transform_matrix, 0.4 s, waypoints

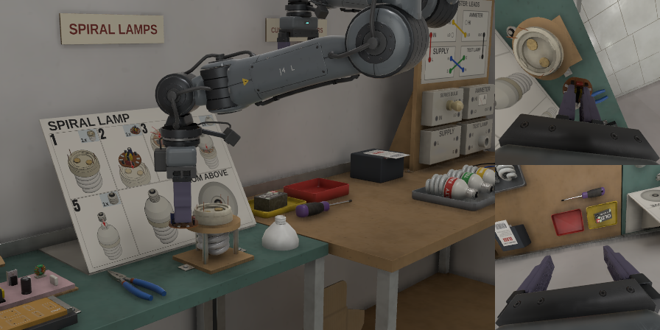R 603 -218 338, 0 0 -100, 0 100 0, 94. L 378 336 113, 0 0 -100, -78 63 0, 14. Base. Camera -459 988 415, 70 -68 -20, -70 -72 0
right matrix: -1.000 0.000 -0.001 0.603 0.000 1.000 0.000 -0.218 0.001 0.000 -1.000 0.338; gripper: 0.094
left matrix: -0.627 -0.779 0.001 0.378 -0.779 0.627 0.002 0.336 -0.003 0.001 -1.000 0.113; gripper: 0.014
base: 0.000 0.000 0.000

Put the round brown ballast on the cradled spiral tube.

right matrix: -1.000 0.000 0.000 0.603 0.000 1.000 0.000 -0.218 0.000 0.000 -1.000 0.339
left matrix: -0.966 -0.259 -0.003 0.393 -0.259 0.966 -0.002 0.277 0.004 -0.001 -1.000 0.159; gripper: 0.009
